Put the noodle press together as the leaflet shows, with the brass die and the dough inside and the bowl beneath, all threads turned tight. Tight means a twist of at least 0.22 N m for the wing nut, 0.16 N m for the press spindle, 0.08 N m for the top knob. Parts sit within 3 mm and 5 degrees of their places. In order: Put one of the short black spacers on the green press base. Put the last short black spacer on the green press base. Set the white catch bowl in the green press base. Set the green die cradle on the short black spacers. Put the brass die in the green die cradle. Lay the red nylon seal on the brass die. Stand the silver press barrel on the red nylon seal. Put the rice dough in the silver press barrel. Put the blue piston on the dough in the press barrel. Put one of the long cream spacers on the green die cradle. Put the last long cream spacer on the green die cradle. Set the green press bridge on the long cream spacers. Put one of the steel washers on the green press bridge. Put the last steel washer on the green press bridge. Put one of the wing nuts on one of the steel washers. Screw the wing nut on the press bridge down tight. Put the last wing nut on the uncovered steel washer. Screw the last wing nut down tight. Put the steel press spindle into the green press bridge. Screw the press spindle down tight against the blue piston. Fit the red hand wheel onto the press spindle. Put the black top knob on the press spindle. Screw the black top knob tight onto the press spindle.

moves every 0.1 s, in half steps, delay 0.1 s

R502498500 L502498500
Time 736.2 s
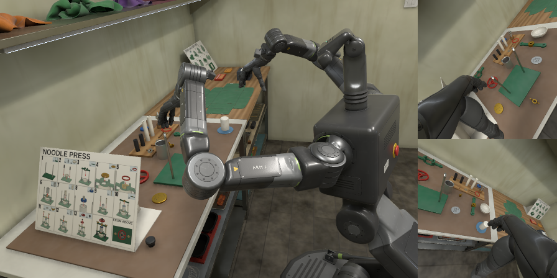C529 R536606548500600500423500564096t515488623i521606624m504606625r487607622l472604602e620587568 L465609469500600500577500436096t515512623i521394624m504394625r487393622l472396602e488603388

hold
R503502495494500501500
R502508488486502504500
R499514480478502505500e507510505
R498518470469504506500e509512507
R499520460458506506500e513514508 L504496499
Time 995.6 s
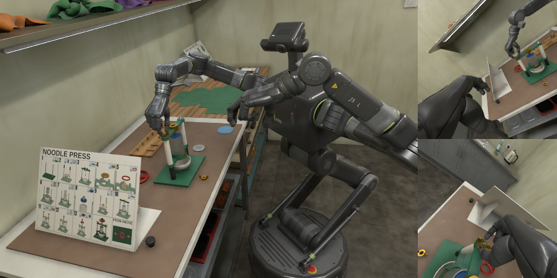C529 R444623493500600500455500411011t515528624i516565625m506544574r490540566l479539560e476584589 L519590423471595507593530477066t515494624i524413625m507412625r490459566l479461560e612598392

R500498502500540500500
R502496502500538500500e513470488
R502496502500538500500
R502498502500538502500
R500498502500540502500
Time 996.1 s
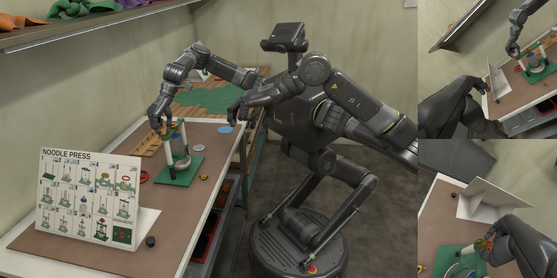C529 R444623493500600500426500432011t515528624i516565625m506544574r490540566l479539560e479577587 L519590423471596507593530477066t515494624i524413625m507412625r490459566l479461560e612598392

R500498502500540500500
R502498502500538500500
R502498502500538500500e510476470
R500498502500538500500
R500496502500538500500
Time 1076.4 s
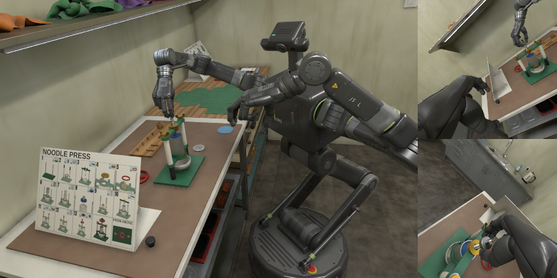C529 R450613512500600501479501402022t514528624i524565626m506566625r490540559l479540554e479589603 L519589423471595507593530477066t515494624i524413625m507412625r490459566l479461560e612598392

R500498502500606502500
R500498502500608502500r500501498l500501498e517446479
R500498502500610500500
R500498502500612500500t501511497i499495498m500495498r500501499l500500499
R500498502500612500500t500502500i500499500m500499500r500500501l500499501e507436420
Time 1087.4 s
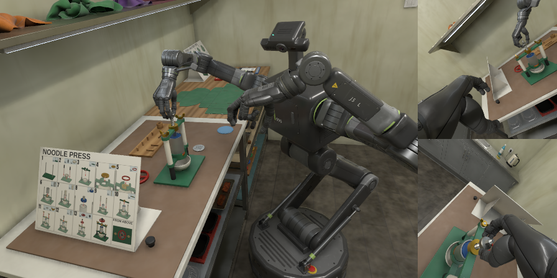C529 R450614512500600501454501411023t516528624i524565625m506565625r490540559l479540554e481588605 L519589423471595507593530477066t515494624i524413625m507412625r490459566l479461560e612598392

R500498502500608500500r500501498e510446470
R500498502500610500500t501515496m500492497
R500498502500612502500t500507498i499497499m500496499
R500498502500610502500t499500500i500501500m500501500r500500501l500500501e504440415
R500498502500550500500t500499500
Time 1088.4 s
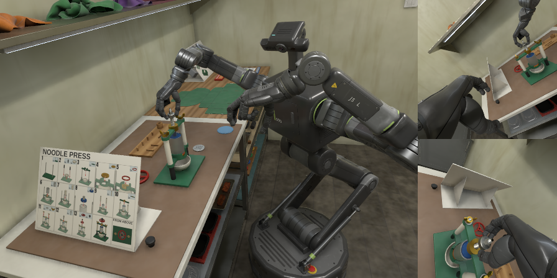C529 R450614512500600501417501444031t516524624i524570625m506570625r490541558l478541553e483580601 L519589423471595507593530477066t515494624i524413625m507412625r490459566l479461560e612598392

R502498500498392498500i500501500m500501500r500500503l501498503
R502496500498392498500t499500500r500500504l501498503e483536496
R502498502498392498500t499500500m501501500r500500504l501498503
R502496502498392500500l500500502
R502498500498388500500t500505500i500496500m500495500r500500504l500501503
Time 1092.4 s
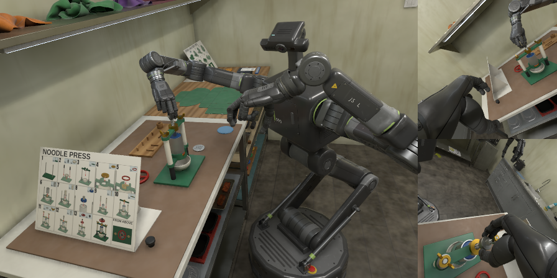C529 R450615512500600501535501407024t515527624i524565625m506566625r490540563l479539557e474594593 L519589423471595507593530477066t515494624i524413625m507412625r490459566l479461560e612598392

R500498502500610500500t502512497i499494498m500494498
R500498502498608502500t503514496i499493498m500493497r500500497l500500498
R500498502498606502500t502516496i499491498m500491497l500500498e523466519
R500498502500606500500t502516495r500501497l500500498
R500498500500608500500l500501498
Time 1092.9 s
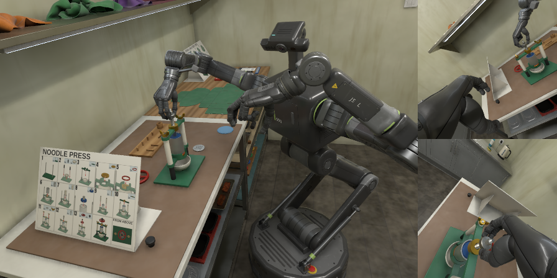C529 R450615512500600500443500418023t515528624i524565625m507566625r490540559l479540553e481589606 L519590423471596507593530477066t515494624i524413625m507412625r490459566l479461560e612598392

R500498502500610500500m499492497r500501498e506442455
R500498502500610502500t501509498i499496499m499496499
R500498502500612502500t500501500i499500500m501500500r500499501l500499501
R500498502500572502500t500499500i500501500m501501500
R500498502500490500500t500499500i500502500m500502500e501502508
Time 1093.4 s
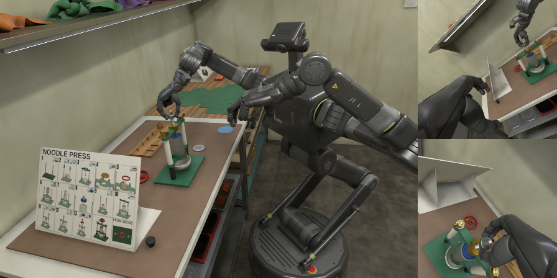C529 R450615512500600500400500499025t515526625i524565626m507566625r490540558l478540552e482575593 L519590423471595507593530477066t515494624i524413625m507412625r490459566l479461560e612598392

R501498504500420498500t501499500i500503500m500502500e502534562
R503498506500392498500t501499500i500504500m500503500
R503498504498388500500t500497500i500504500m500503500
R502500500498390500500i500503500r500500502l501500501
R500498500498390500500t500498500m500502500r500500503l501499502e493546525
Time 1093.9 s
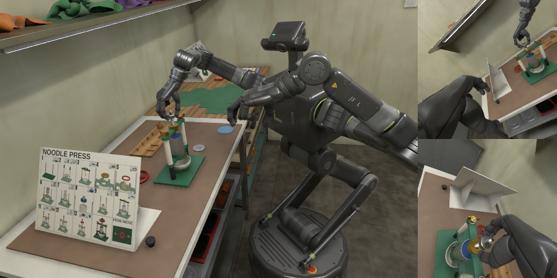C529 R450615512500600501425501434032t515523625i524570625m507570625r490540559l478540553e482583603 L519589423471595507593530477066t515494624i524413625m507412625r490459566l479461560e612598392

R500496500498392498500r500500503l501499505
R502496502498392498500
R502498500498392498500r500500502l500500503
R502498500498390498500t500505500i500495500m499496500r500500504l500500503e469516440
R502498500498388500500t500506500i500494500m499495500
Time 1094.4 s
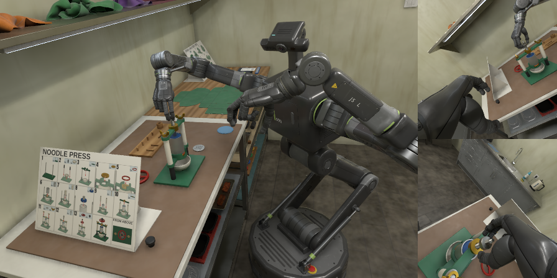C529 R450615512500600501512501401034t515522625i524571626m507571625r490540563l479539558e477593601 L519590423471596507593530477066t515494624i524413625m507412625r490459566l479461560e612598392

R502496502498414500500i500494500m500495500
R502498502498494500500t500505500i499494500m500495500
R502498502500570500500t499500500i499499500m500495500e522492558
R503498506500606502500m500495500
R501498504500610500500t502507499i499495499m500498499l500500499
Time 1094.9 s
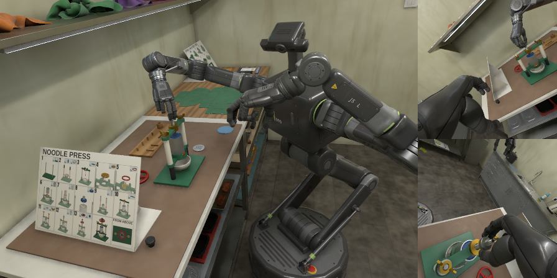C529 R450615512500600500524500403025t514525625i524565626m506565626r490540566l479539560e475594596 L519590423471595507593530477066t515494624i524413625m507412625r490459566l479461560e612598392

R500500502500610500500t503514497i499491498m500494497r500501498l500500498
R498500502500606500500t503520494i499489497m499490495r500500497l501500497e526466527
R500500502500608502500
R500500502500608502500r500500497l501501497
R498498502500610502500t504517495r500500497e507446465
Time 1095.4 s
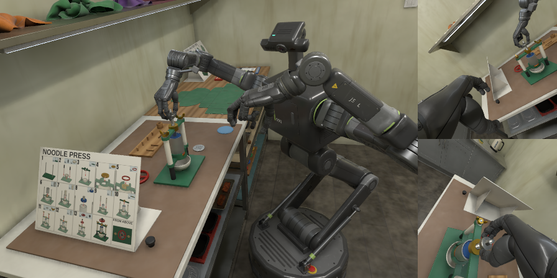C529 R450615512501600501434501425022t512528624i525564626m506566625r490540563l479539557e481587605 L519590423471595507593530477066t515494624i524413625m507412625r490459566l479461560e612598392

R499498504500612502500t505513497i498493498m500492497r500500498l500500499
R501498504500612502500t504504499i499498499m500498499r500500501l500499501e504436425
R501496504500604502500t504499500i500501500m500501500r500500502
R502496500500552500500t504498501i500501500m500503501
R504498497500498500500t504498501i500501500m500504501
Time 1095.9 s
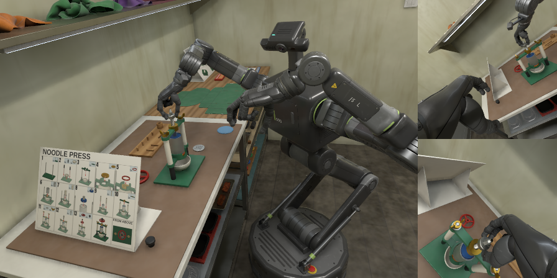C529 R450615512500600500400500507023t509527624i525565626m506565625r491540562l479539556e483573591 L518589423471596507593530477066t515494624i524413625m507412625r490459566l479461560e612598392

R502498500500470500500t502498500i500502500m500504500
R501498504500464500500t502496500i499506500m500506500r500500501l500500501
R501498504500462500500t503495500i499506500m500504500r500500502
R502498502500458498500t503498500l500500502
R502500500500434498500i499501500r500500502e502530544
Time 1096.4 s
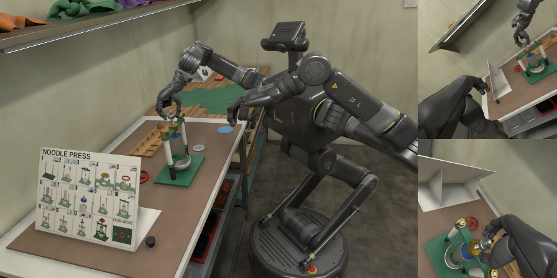C529 R450615512499600501402500480035t513521624i524571626m506572625r491540564l479538557e482576595 L519590423471595507593530477066t515494624i524413625m507412625r490459566l479461560e612598392

R502498502498408498500t501501500
R503498504498394500500l500501501
R501498504498392500500
R500498502498392500500
R500498500498394498500
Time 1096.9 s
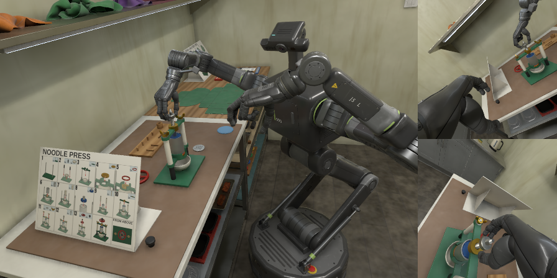C529 R450615512500600501449501414035t515522624i523572626m506572625r491540565l479539559e481587605 L519589423471595507593530477066t515494624i524413625m507412625r490459566l479461560e612598392

R502498500498392498500
R502498502500390500500t500502500i500497500m500498500
R502498502500388500500t500505500i500493500m500495500
R502498502500390500500
R502498500498422498500t500505500i500493499m500495500
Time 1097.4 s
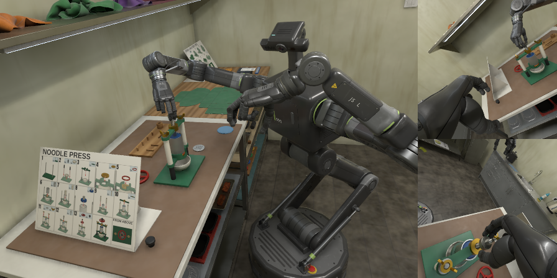C529 R450615512500600500543500410028t515525624i523568626m506569625r491540566l479539559e474595595 L518590423471596507593530477066t515494624i524413625m507412625r490459566l479461560e612598392

Rt500501500i500498499m500495500
R503498504t500500499m500495500
R503498504502500502500t500503499i500498499m500499499
Rt501510498i499494499m500497498r499500499l500500499
Rt501515497i499492498m500494497r500500497l500500497
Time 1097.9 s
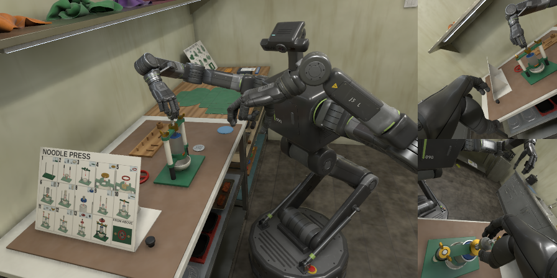C529 R450615512500600500563500422025t515525624i524565625m506565626r491540566l479539559e472596587 L519589423471595507593530477066t515494624i524413625m507412625r490459566l479461560e612598392

Rt501509498i499495499m500496499r500500498l500500499
Rt500500499i500500499m500499501r500500501l500500501
Rt500497500i500502500m500501501r500500502
Rt500497500i500502500m500502500
Rt500497500i500503500m500503499
Rt500497500i500503500m500503499
Rt500498500i500504500m500504500
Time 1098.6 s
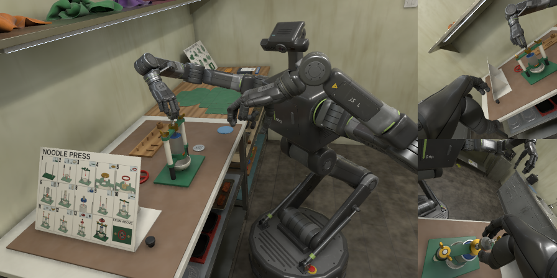C529 R450615512500600500563500422030t515523624i524568625m506568625r490540565l478539559e472596587 L519590423471595507593530477066t515494624i524413625m507412625r490459566l479461560e612598392

R502498502t500500501
Rr500500501
hold
hold
R498474500500504500500m500501500
R490454497500508500500t500494499i500506500m500506500e504474485
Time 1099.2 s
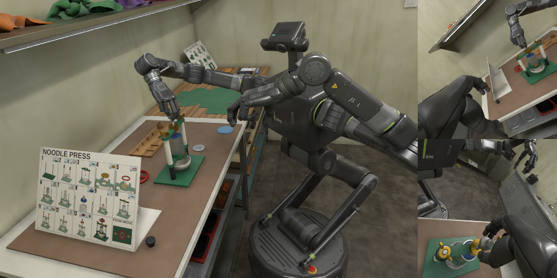C529 R450615512500600500563500422034t515522625i524571625m506571626r490540566l478539559e472596587 L519590423471595507593530477066t515494624i524413625m507412625r490459566l479461560e612598392

R464458491498518500500t500488499i500512500m500512500e504468473
R438484486500530500500t500484500i500516500m500516500
R422520489500536500500t500482500i500517500m500517500
R423546494500538502500t500482500i500515500m500517500
R427566498500540502500t500482498i500516499m500517499
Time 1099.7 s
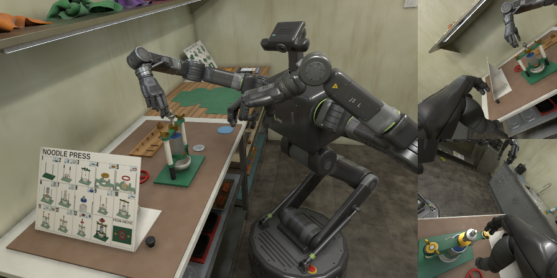C529 R439610509500600500547500412067t515506625i524588626m506588626r490540566l478539559e472592581 L519590423471595507593530477066t515494624i524413625m507412625r490459566l479461560e612598392

R433568497500540502500i500511499m500513499
R434572493500540500500t500493499i500507499
R436572491498540500500
R438576486498540502500e493524491
R442578486500538502500
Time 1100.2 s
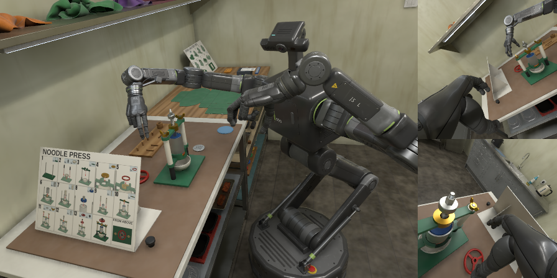C529 R420628507501600500513500401096t515487623i524606624m506606625r490540566l478539559e469600579 L519589423471595507593530477066t515494624i524413625m507412625r490459566l479461560e612598392

R450580487500538502500
R456586490500540502500
R462590491498540502500
R471592492498540502500
R479594495500540502500e499528508
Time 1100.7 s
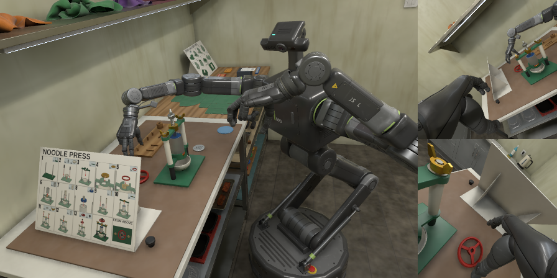C529 R407650504501600500478500402096t515488623i524606624m506606625r490540566l478539559e468608577 L519590423471595507593530477066t515494624i524413625m507412625r490459566l479461560e612598392

R486594498500538502500e499524506
R492584499498532502500e499524506
R498570500498526500500
R502540500500516500500
R502514500
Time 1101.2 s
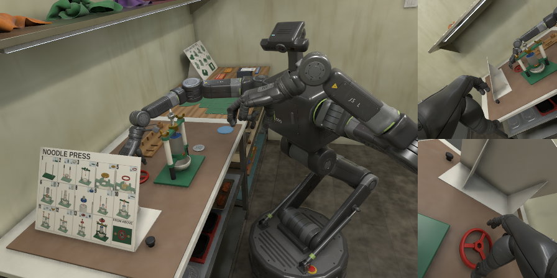C529 R403673502500600500449500414096t515488623i524606624m506606625r490540566l478539559e468615579 L519590423471596507593530477066t515494624i524413625m507412625r490459566l479461560e612598392

hold
hold
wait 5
R502508502
R500520502
R500526502
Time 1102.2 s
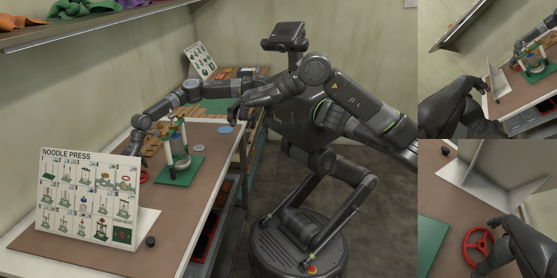C529 R403676502500600500447500415096t515488623i524606624m506606625r490540566l478539559e468615579 L519590423471595507593530477066t515494624i524413625m507412625r490459566l479461560e612598392

R502520502
R502510500
hold
R502502502
Rt500505502i500497501m501496501
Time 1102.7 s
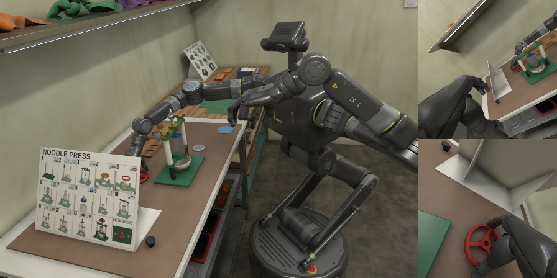C529 R403680502500600500447500415096t515488623i524606624m506606625r490540566l478539559e468618578 L519589423471595507593530477066t515494624i524413625m507412625r490459566l479461560e612598392

Rt500507501i500495501m501494500
Rt500506501
Rt500499500i499500500m500494501
Rm500493501
hold
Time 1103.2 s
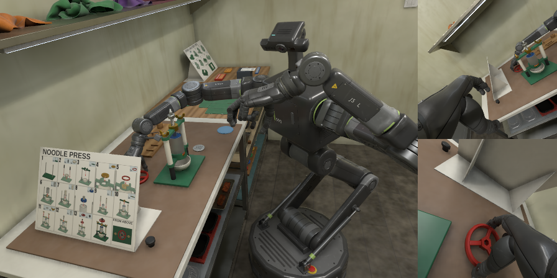C529 R403680502500600500447499415096t515491624i524604625m506604625r490540566l478539559e468618578 L519590423471596507593530477066t515494624i524413625m507412625r490459566l479461560e612598392

Ri500499500
Rt500507502i500497501m500497501
Rt500515503i500493502m500493501r500500498l501500498
Rt500522503i500490502m500489501r500500497
Ri500489502m500488501l501500497
Rt501519503m500488501r500500497
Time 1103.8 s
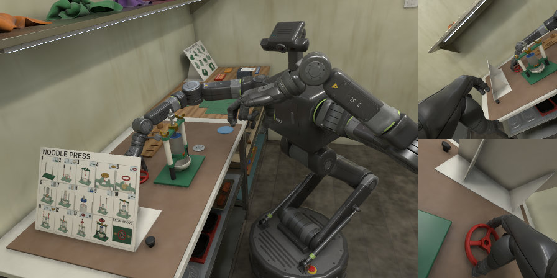C529 R403680502500600500447499415094t515493625i524602625m506602625r490540564l479539558e468618579 L519589423471595507593530477066t515494624i524413625m507412625r490459566l479461560e612598392

Rr500500497l500500498
Rr500500497l500500498
Rr500500497l500501498
hold
R503490504r500501497l500501498
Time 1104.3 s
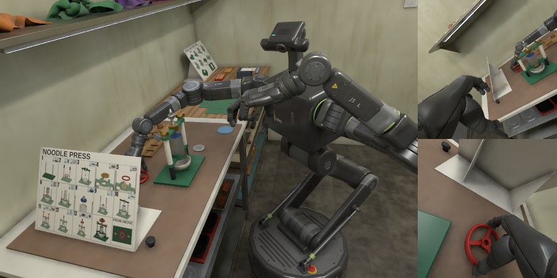C529 R403680502500600500447499415093t515493625i524602625m506602625r491540560l479540554e468618578 L519590423471595507593530477066t515494624i524413625m507412625r490459566l479461560e612598392

R503468504
R504434501500494500500
R508402501500488500500r499501499l500501498e503458506
R516388502500482500500e503454506
R525382503500480500500e505452509
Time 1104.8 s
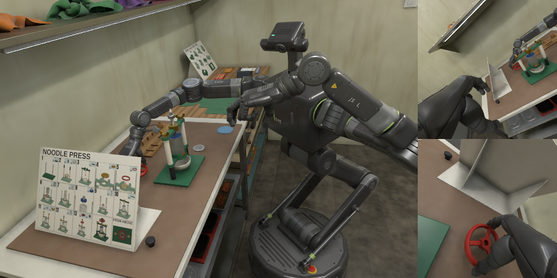C529 R404669502500600500450500413093t515493625i524601625m506601625r490541557l479541552e468613580 L518590423471596507593530477066t515494624i524413625m507412625r490459566l479461560e612598392

R531386504500480500500i499490503r500502499e505456509
R537388505500480500500e508454511
R541392506500480500500e510454511
R545392508500480498500
R548392510500480498500
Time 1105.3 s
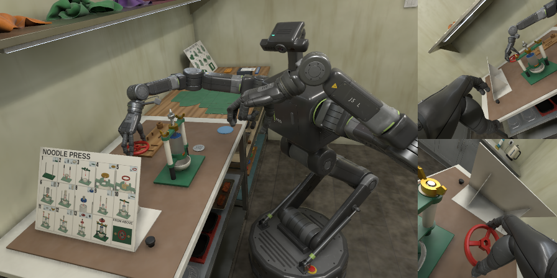C529 R412640503499600500467500406093t515493624i524601626m506601626r490543556l478542551e470601584 L519589423471595507593530477066t515494624i524413625m507412625r490459566l479461560e612598392

R552396511500480500500
R552394513500480500500
R549396519500480498500e515460504
R556402525500484498500e516458510
R566412527e520460526
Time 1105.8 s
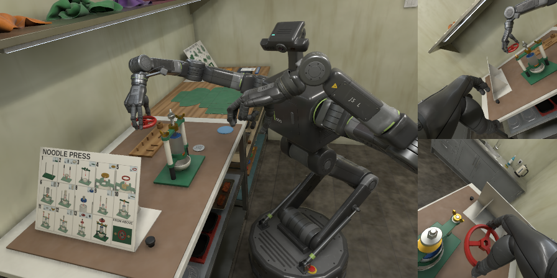C529 R424613506500600500484500401093t515492624i524601626m506600626r490543556l478542551e473591586 L519590423471596507593530477066t515494624i524413625m507412625r490459566l479461560e612598392

R582436525
R599460519
R592490512
R568514507
R537522503
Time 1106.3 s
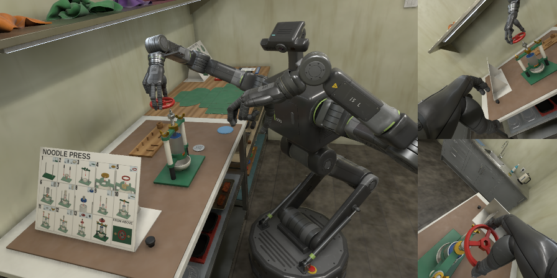C529 R446599512499600500488500401093t515492624i524601626m506600626r490543556l478542551e478585597 L519589423471595507593530477066t515494624i524413625m507412625r490459566l479461560e612598392

R514514500
hold
R502496502500498500500
hold
hold
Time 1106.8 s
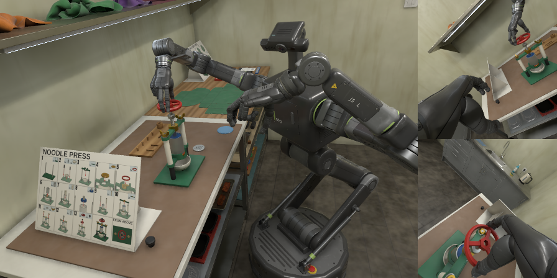C529 R450603512500600500488500401093t515492624i524601626m506600626r490543556l478542551e479587600 L518590423471596507593530477066t515494624i524413625m507412625r490459566l479461560e612598392

hold
R500504502
R500508502498498498500
R501510504496498499500
R501508504496498499500i498491502m501491500
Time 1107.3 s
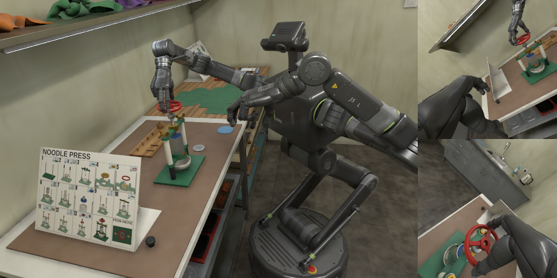C529 R450604512501600499489499401093t515492624i524601626m506600626r490543556l478542551e478588600 L519590423471595507593530477066t515494624i524413625m507412625r490459566l479461560e612598392

R501508504
R500508502498498500500e503500506
R502510500
R502510502
R502510502
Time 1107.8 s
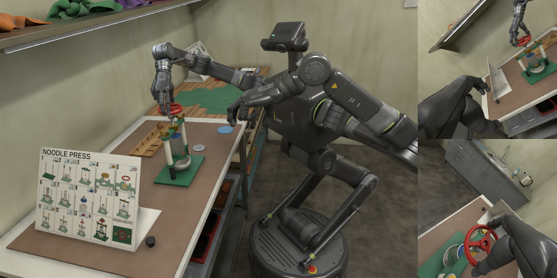C529 R450607512501600497490497400093t515492624i523600626m506600626r490543556l478542551e479589602 L519590423471596507593530477066t515494624i524413625m507412625r490459566l479461560e612598392

R502508502
R502510502
R500510502
R500510502
R502508502
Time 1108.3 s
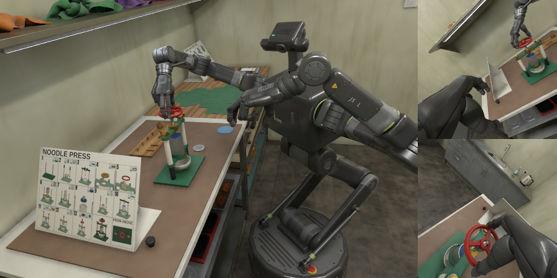C529 R450610512501600497490497401093t515492624i523601626m506600626r490543556l478542551e479591603 L519590423471595507593530477066t515494624i524413625m507412625r490459566l479461560e612598392

R502504502
R502498502
hold
hold
R500498502
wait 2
R502498502500512500500
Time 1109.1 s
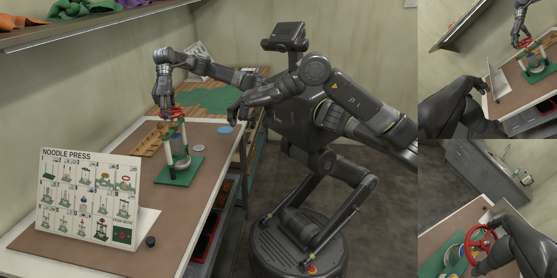C529 R450611512501600497490497401093t515492624i523600626m506600626r490543556l478542551e479591603 L519590423471596507593530477066t515494624i524413625m507412625r490459566l479461560e612598392

R502496502500524500500
R502496502500530500500
R502496502500530502500
R500498502500528502500t499521503
R500498502498528500500
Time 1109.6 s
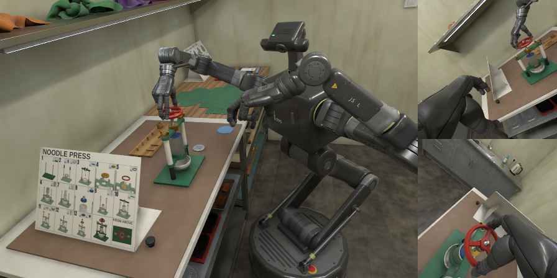C529 R450611512500600498469498405093t515492624i523600626m506600626r490543556l478542551e480590605 L519590423471596507593530477066t515494624i524413625m507412625r490459566l479461560e612598392

R500496502498530500500
R500496502500528502500t503521503
R500498502500522502500t505521503
R501498504500516500500
R501496504500512500500t506522503e506488503
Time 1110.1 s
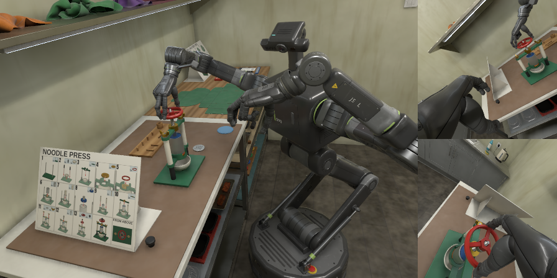C529 R450611512499600497450497414093t512492624i524600626m507600625r490543556l478542551e481588606 L519590423471595507593530477066t515494624i524413625m507412625r490459566l479461560e612598392

R500496502500512500500
R502498502500498500500t507521503
Rt509521503m499491500
hold
R502498502
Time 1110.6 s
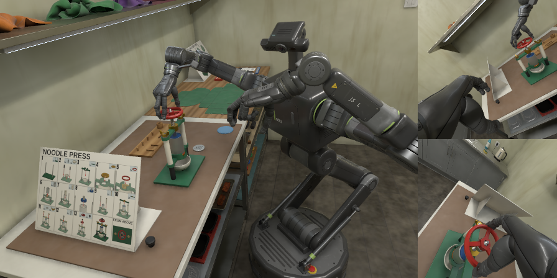C529 R450611512500600497449497414093t514492624i524600626m507600625r490543556l478542551e482587606 L518590423471596507593530477066t515494624i524413625m507412625r490459566l479461560e612598392

hold
R502498502500498500500
R502496502500486500500
R503496504500476500500t508522503i496492501
R502496502500470500500
R504498501500470500500t501514502i499494501m501494500
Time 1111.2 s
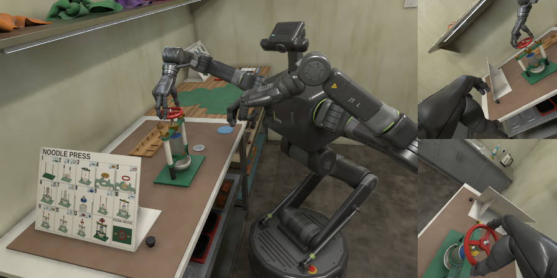C529 R450611512500600497460497408093t519493624i522601626m505600625r490543556l478542551e481589606 L518590423471596507593530477066t515494624i524413625m507412625r490459566l479461560e612598392

R504496501500482500500t498503501i501499501m501499500
R504496501t497499500i501501500m501501500
Rt498499500i501502500m501502500
Rt500499500m500502500
Rt500498500m500503500
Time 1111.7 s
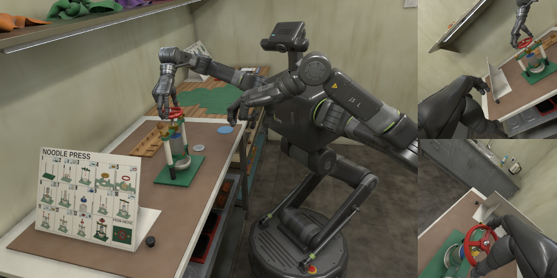C529 R450611512500600497470497405096t516490624i523602626m506602625r490543556l478542551e480590605 L519589423471595507593530477066t515494624i524413625m507412625r490459566l479461560e612598392

Rt500498499m500503500
hold
hold
hold
hold
Ri500502499
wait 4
Ri500503499
hold
Ri500503499
Ri500503499
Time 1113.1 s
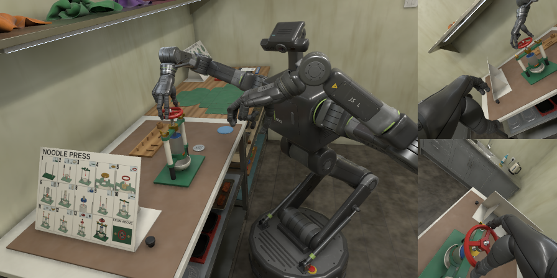C529 R450611512500600497470497405096t516488623i523602625m506605625r490543556l478542551e480590605 L519590423471595507593530477066t515494624i524413625m507412625r490459566l479461560e612598392

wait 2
Ri500501500
Ri500499500
Rt500499500i500501500m500501500r500499502l500499501
Ri500502499r500497503l501497503
Rr500497503
Rt499500500r500499506l500499504
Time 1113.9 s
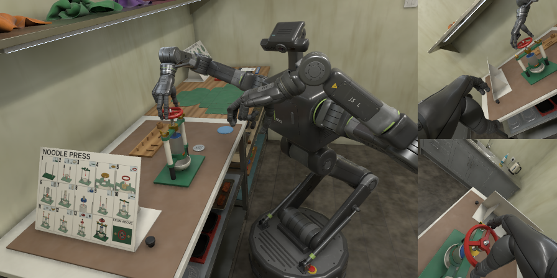C529 R450611512500600497470497405096t516487623i523604625m506606625r490541558l479540553e480590605 L519590423471595507593530477066t515494624i524413625m507412625r490459566l479461560e612598392

Ri500501500l500500503
Ri500501500r500500504l501499503
Rr500500502l501500502
Rm501501500r500500502l500500502
Rr500500502
Rl500500502
hold
